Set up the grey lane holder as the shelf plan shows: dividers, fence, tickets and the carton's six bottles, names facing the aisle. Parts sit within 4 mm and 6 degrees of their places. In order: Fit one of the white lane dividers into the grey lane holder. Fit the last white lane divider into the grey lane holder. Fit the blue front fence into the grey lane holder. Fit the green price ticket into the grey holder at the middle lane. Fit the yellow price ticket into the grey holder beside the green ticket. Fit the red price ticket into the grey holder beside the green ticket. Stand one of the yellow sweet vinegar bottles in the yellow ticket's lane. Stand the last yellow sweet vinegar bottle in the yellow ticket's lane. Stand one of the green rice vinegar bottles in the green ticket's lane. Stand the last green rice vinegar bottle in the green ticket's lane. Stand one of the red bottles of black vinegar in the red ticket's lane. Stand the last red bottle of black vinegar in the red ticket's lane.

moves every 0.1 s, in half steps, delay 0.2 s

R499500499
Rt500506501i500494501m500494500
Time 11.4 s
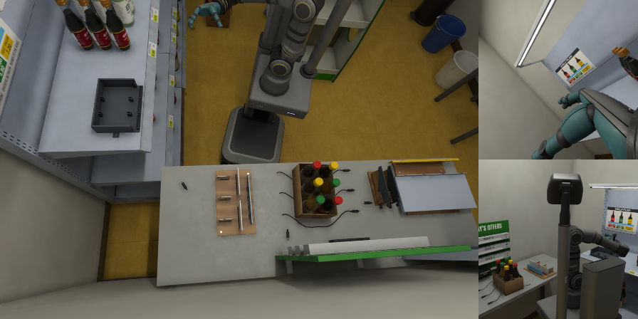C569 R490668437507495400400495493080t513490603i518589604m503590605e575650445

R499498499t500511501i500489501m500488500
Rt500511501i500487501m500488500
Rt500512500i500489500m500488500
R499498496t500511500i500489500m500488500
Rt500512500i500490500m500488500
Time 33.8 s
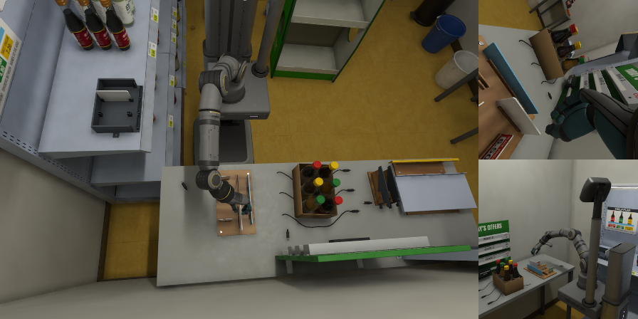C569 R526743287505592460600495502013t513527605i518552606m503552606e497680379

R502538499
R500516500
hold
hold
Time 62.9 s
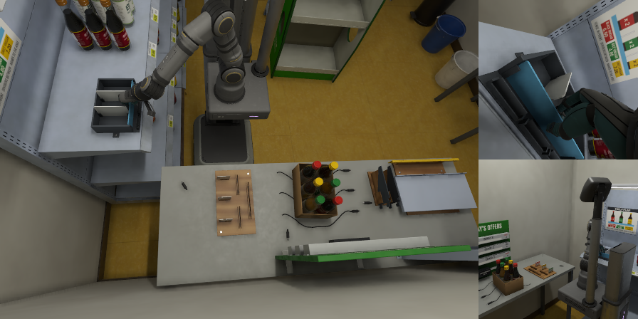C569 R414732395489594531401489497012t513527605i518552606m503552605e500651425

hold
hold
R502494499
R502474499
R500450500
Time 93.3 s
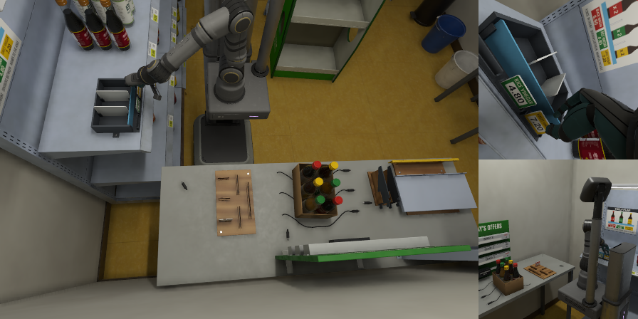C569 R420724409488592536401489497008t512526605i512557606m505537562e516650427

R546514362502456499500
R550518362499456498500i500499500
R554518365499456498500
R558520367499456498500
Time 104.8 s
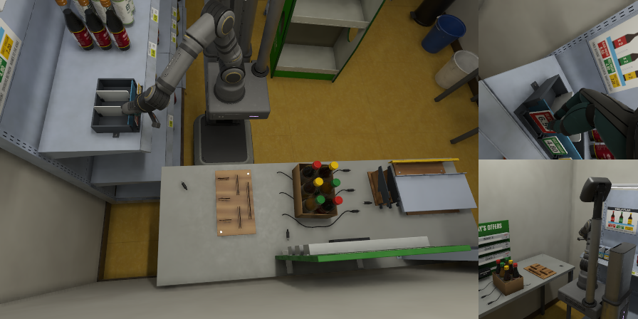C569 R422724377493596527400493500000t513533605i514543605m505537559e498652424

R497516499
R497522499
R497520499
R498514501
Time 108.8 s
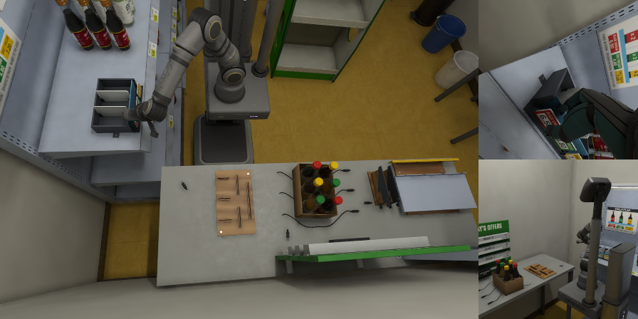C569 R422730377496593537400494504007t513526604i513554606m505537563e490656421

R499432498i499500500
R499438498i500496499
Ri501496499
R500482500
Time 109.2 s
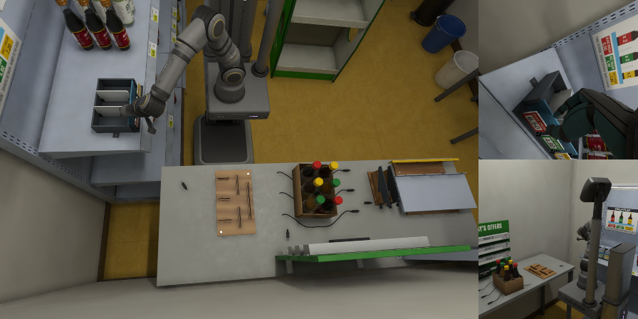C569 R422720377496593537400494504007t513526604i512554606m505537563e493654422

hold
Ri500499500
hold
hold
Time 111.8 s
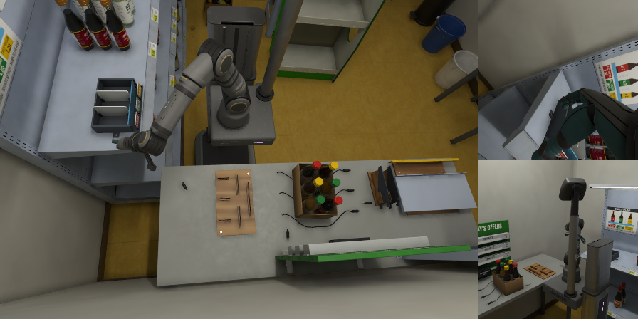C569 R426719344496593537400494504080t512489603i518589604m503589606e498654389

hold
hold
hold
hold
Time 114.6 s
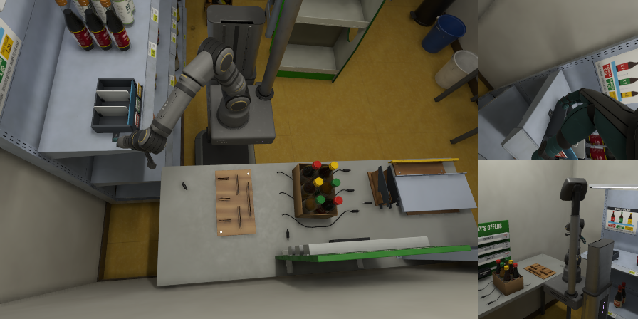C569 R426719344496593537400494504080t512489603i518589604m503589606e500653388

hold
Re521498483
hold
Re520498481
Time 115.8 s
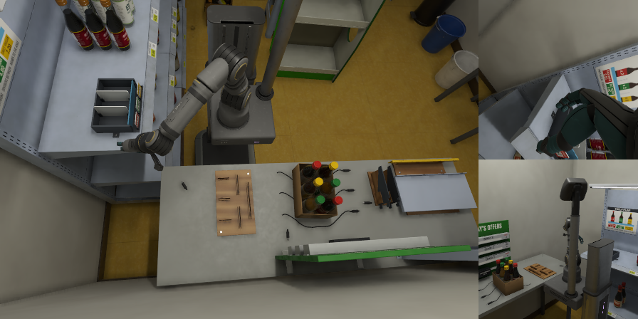C569 R436718337490593535401492491055t512506605i517572605m503576606e511652384

R628492429495456504500m500495500
R630492434495456504500t500506500i500497500m500500499
R632492438495456504500t500501500i500499500m500499500
R635494443495456503500m500499500
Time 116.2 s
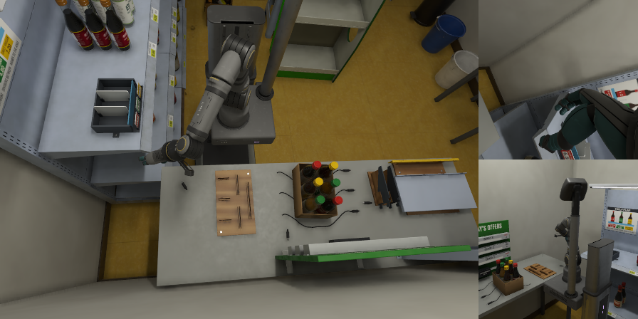C569 R454717327479593530405489470048t513509605i517570605m503571605e516650391

R637494448495456503500t500498500i500501500
R640494454495458503500
R640494458495458503500
R642494462494458501500
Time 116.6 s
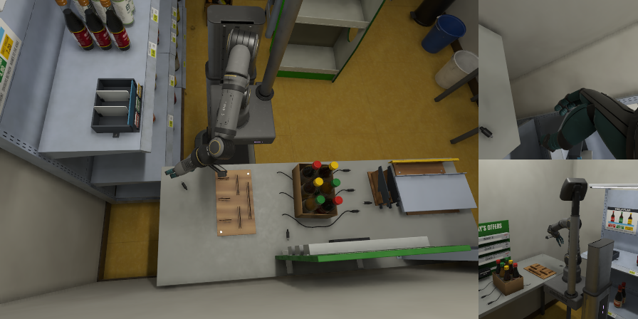C569 R479716317470593519418485445048t512509605i517570605m503570605e519650397

R642494466494458501500
R642494473494458501500
R642494477494458501500
R643494483494458501500
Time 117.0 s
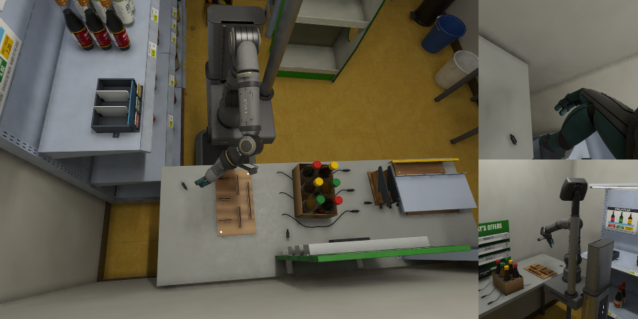C569 R502715311465593508434481427048t512509605i517570605m503570605e520650400

R643494488496460500500
R643494492495460498500
R643494497495460498500
R644494503493458499500
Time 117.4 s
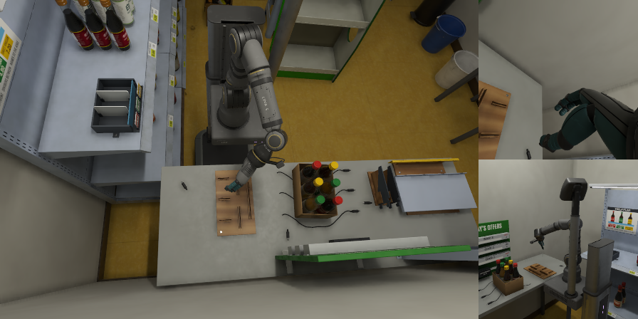C569 R523714309464593498450479416048t512509605i517570605m503570605e521650401

R644494508493458499500
R644494512493458499500
R642494517495458498500
R642494522494458496500
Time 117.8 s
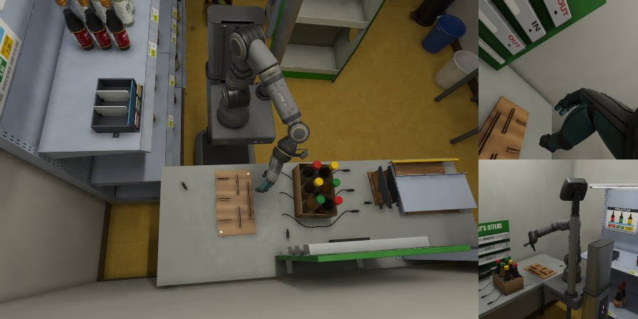C569 R551713310466593484474475407048t512509605i517570605m503570605e523650399

R640494527494458496500
R640494532494458496500
R638494537494458496500
R636494542496458495500
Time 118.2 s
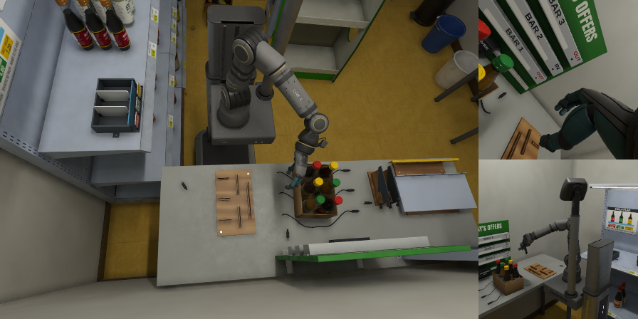C569 R571712313471592475493472404048t512509605i517570605m503570605e525650396

R634494546496458495500
R630494552496456495500
R627498556496456495500
R622506558495458494500
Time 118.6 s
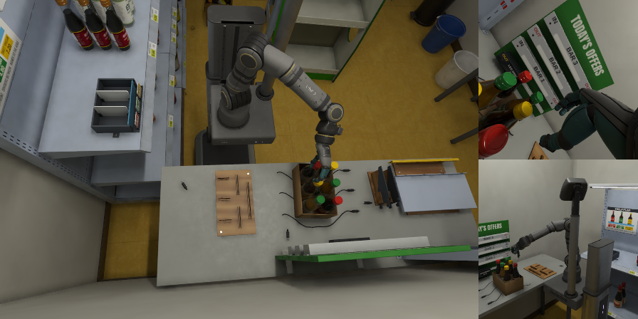C569 R594711320480592466516469406048t512509605i517570605m503570605e529651391

R607518555495462494500
R579534544497468495500
R551536531498476496500
R525528515
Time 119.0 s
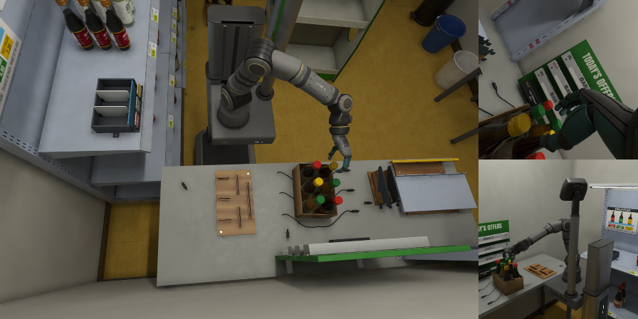C569 R614715330492591460537466414048t512509605i517570605m503570605e534652387

hold
hold
hold
hold
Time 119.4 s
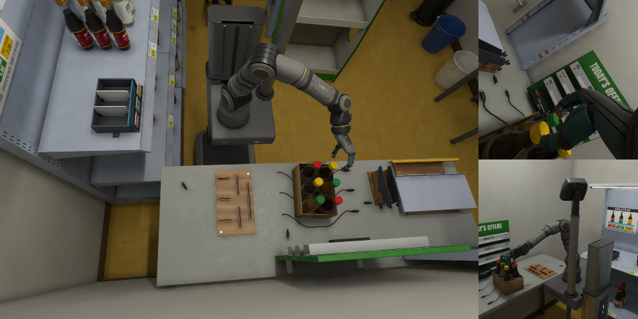C569 R617717331494591460540465415048t512509605i517570605m503570605e535653386

hold
hold
R495498498
hold
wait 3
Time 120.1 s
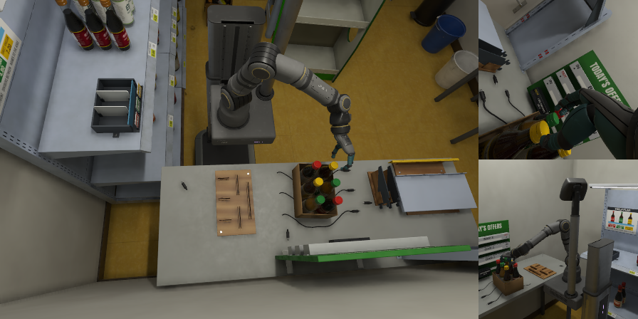C569 R616717331494591460540465415048t512509605i517570605m503570605e535653386

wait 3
R496514495
R493528495
R493542495
R495546498
R497542499
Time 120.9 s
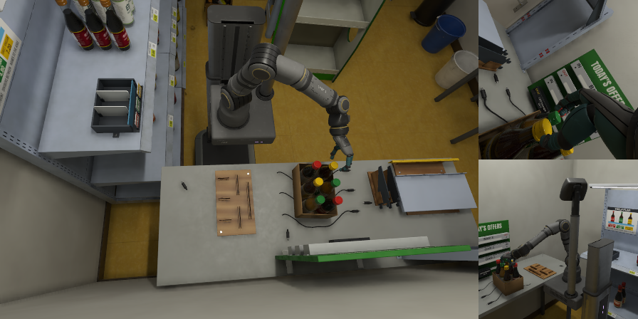C569 R616722331494591460540465415048t512509605i517570605m503570605e536653385

R497532499
R497518499
hold
hold
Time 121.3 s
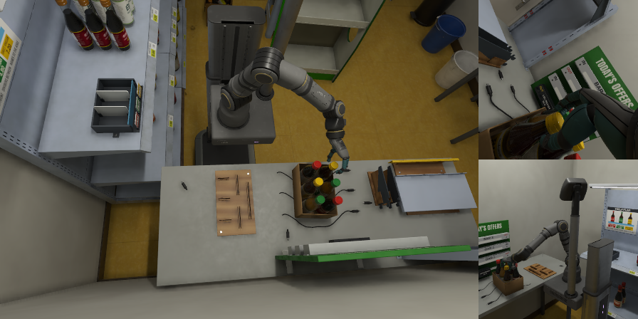C569 R616727331494591460540465415048t512509605i517570605m503570605e538654383

R499500498
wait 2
Rt500513500i500488500m500488500
Rt500515500m500489501
Ri500488500m500489500
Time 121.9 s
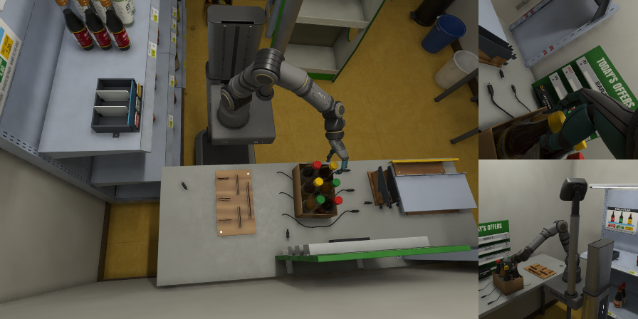C569 R616727331494591460540465415047t512509605i517569605m503570605e538654382

Ri500493500m500493500
Rt500507499i500493499m501490498
Rt501511498i500491498m501490498
Rt501515497
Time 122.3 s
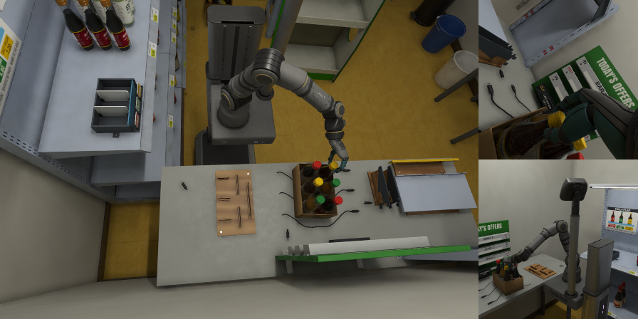C569 R616727331494591460540465415026t512520605i518558606m503559606e538654382

R497500499t501516496
Rt501518496
Rt501519495
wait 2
R497496499
R497492499
R497480499499498498500
R497464499
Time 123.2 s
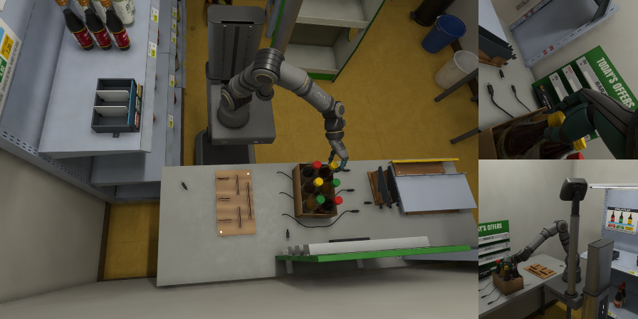C569 R616727331494591460540465415024t513521605i518557606m504558607e538654382

R497442499499496498500
R497418499500494500500
R498396501500490500500
R497378499500488500500
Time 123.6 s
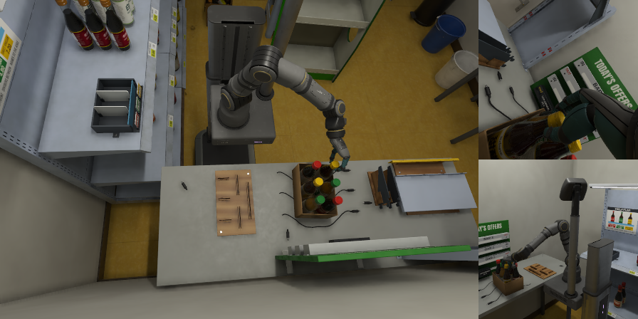C569 R616720331495591459542465416024t513521605i518557606m504558607e534653386

R498366501500486500500
R497358499500486500500
R495356498500486500500
R488358495500486500500
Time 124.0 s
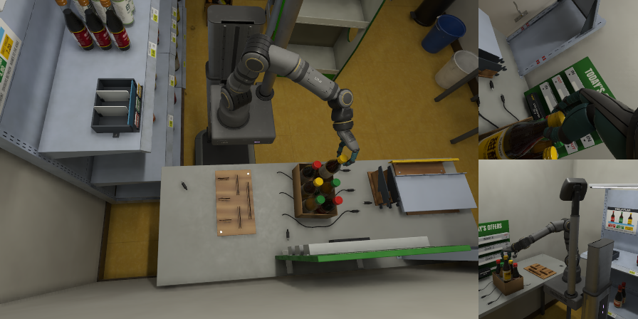C569 R616702331497591459547465419024t513521605i518557606m504558607e528650394

R480368487
R467382478
R449404465500502500500
R432426453500506500500
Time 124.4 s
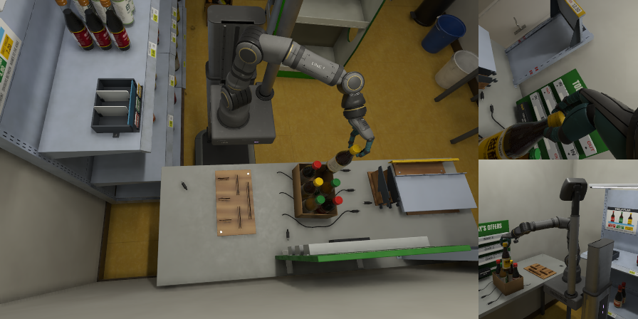C569 R614680330500591460552465422024t513521605i518557606m504558607e525650398

R412450443500514500500
R398468437498518501500
R385484434500524500500
R376492434500524500500
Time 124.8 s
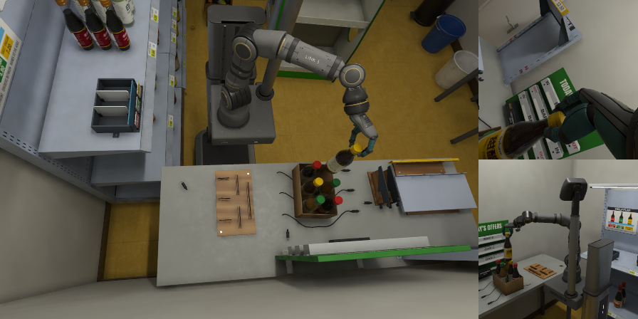C569 R601668321498591460548466419024t513521605i518557606m504558607e523650402

R369496437500526500500
R365498443500524500500
R362500450498524501500
R361500457500524500500
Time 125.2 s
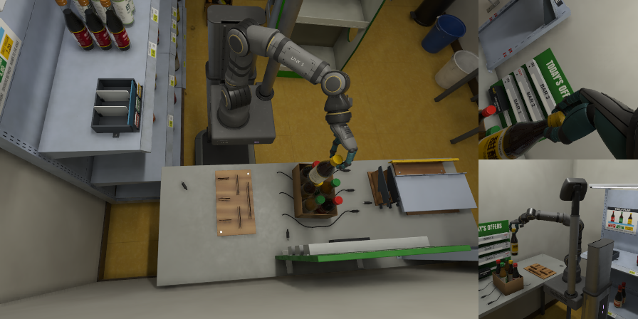C569 R580668310492591460536465413024t513521605i518557606m504558607e519650407

R359500462500524500500
R357500467500524500500
R358500474500522500500
R356498479500522500500
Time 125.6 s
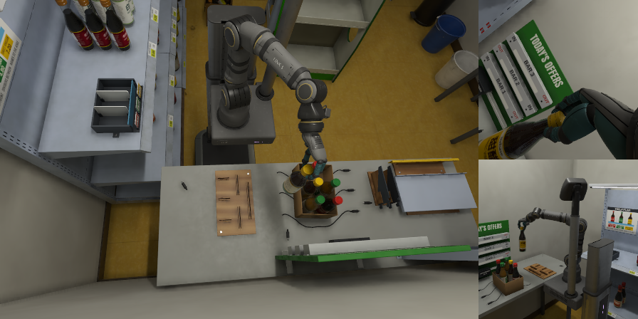C569 R560668304488591461526465410024t513521605i518557606m504558607e517651412

R355498486500522500500
R354500493501522502500
R355500500501522502500e482508522
R356500506501520502500
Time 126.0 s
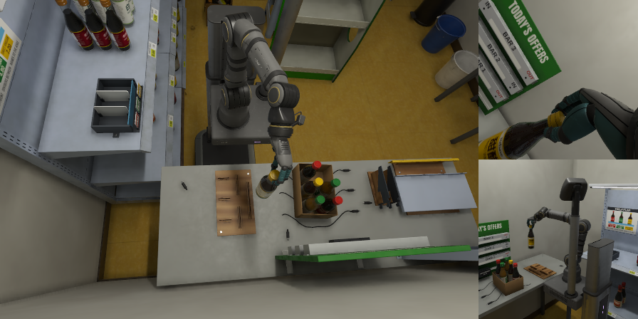C569 R536668301484591463514465407024t513521605i518557606m504558607e515652416

R357498512500520500500
R357498517500520500500
R358500523500520500500
R358500529501520502500
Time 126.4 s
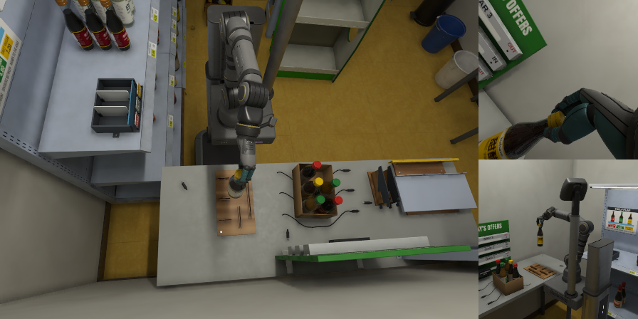C569 R512669302479591465504465406024t513521605i518557606m504558607e512653419

R359500535501520502500
R362500541501522502500
R365498546498522501500
R364498551500520500500
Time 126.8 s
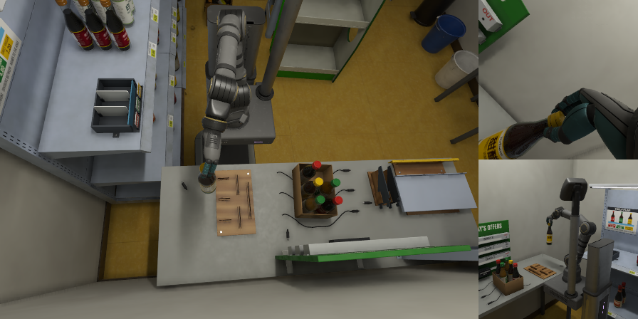C569 R486669308475591468492465407024t513521605i518557606m504558607e510655422

R367498556500520500500
R370500561500520500500
R375500568501520502500e485510519
R378500573501520502500e483512520
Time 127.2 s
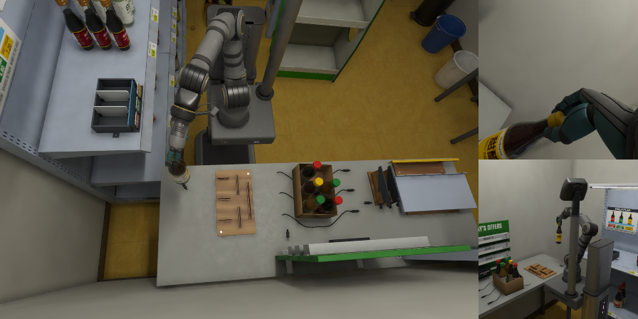C569 R466669316472591471482465408024t513521605i518557606m504558607e509656425

R380500579501520502500
R382500582500522500500
R387500587500522500500e500504509
R391500591500522500500e504502505
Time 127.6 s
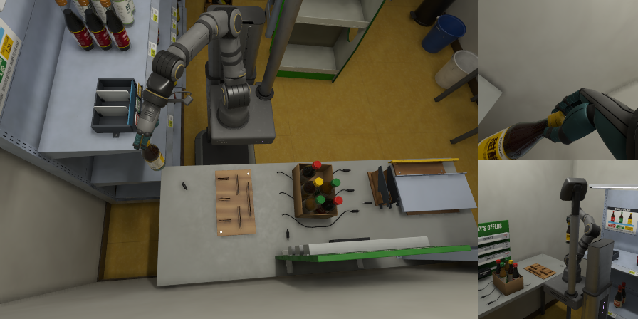C569 R443670330468591475471465411024t513521605i518557606m504558607e506658428

R395500596501522502500e511498499
R400500600501522502500e504500500
R404498605501522502500e504498498
R411498608500522500500e499498498
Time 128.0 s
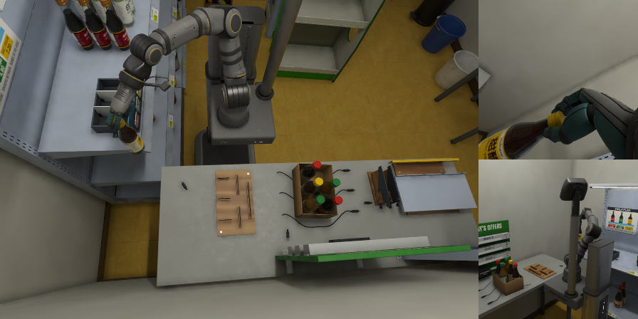C569 R427670344465591478461465415024t513521605i518557606m504558607e506658429

R415498613500522500500
R420500615500522500500
R425500619503524501500e489506505
R430500621503524501500e492502502
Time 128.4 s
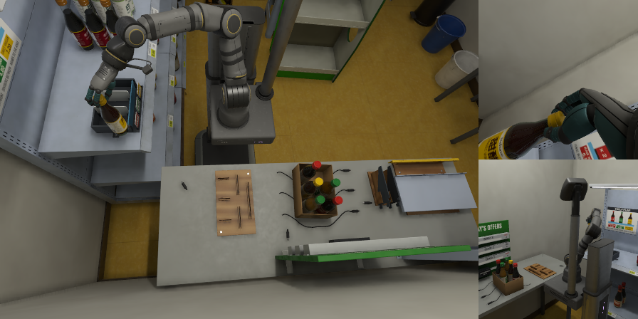C569 R411671365463591483450465421024t513521605i518557606m504558607e506659429

R435500623503524501500e494502501
R443502624501524502500e492504502
R450506620500524500500e493504504
R457508612500522500500e494502501
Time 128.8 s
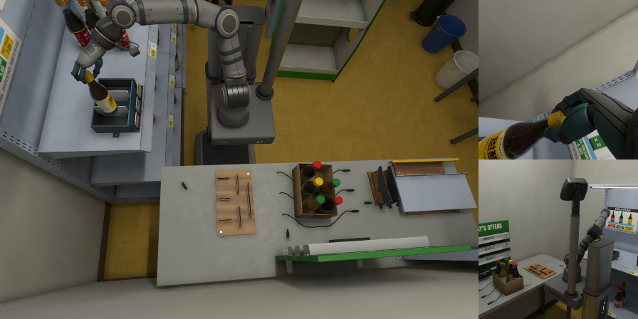C569 R399671386461591488440465428024t513521605i518557606m504558607e504660430

R466510599500520500500e495502503
R473512582501516502500e496502502
R482514562503512501500
R488512544503510501500
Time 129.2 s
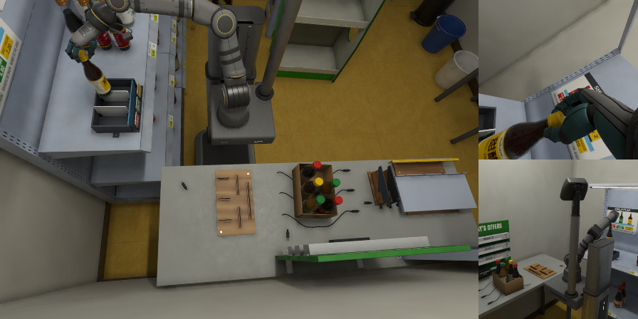C569 R393674403460591493432465436024t513521605i518557606m504558607e503660431

R494508525
R498504514500504500500
hold
hold
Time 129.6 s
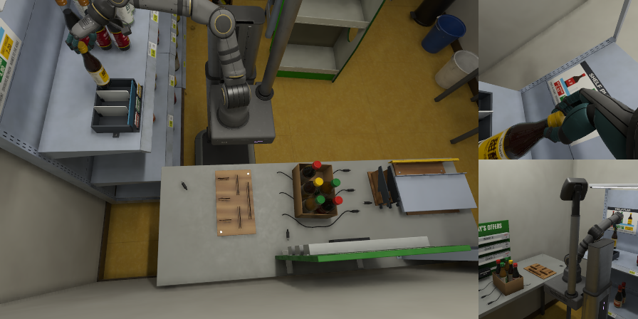C569 R391676410459591495429465438024t513521605i518557606m504558607e503661431

hold
hold
hold
hold
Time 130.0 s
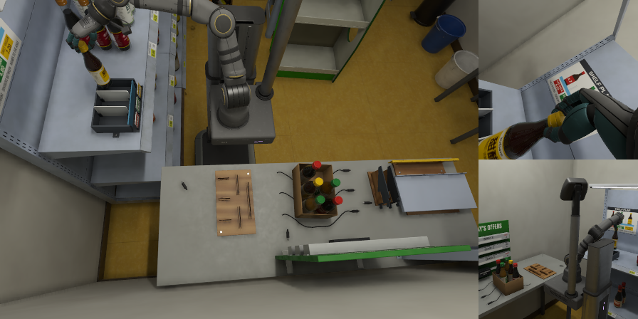C569 R391676410459591495429465439024t513521605i518557606m504558607e503661432

R505496497
hold
hold
hold
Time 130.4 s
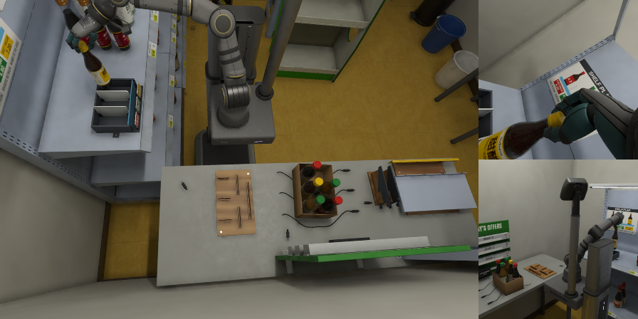C569 R391676410459591495429465439024t513521605i518557606m504558607e503661432

hold
hold
hold
hold
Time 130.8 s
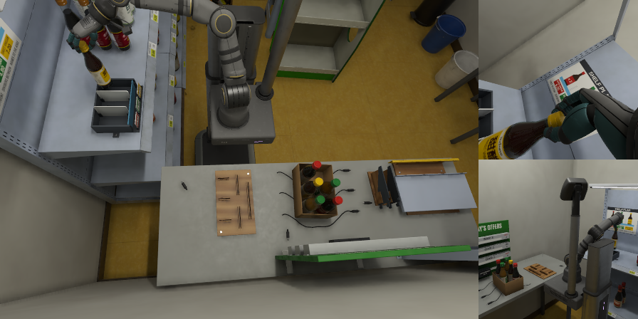C569 R391676410459591495429465439024t513521605i518557606m504558607e503661432

R501500497
R501506497
R502518499e508496498
R502528499501502502500e511496499
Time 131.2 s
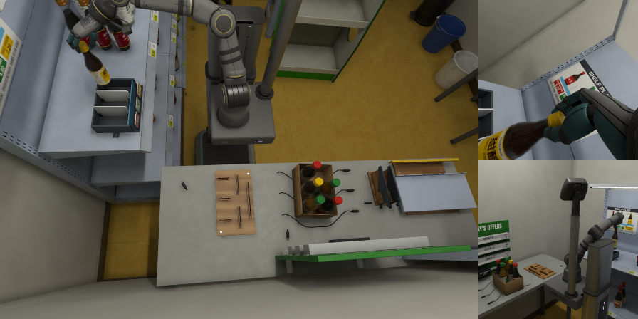C569 R391676410459591495429465439024t513521605i518557606m504558607e503661432

R502538499
R502546499503504501500
R502550499e512500503
R502550499503502501500e510500502
